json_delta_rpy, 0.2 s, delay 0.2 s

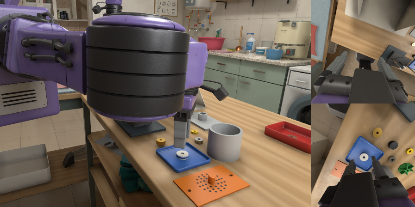R 357 -362 60, 0 0 -100, 86 51 0, 50. L 490 145 259, 0 0 -100, 0 -100 0, 94. Base. Camera -65 -711 328, 65 70 -31, 74 -68 2

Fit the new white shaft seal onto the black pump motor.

{"right": {"position": {"x": 0.1, "y": -1.2, "z": -14.8}}}
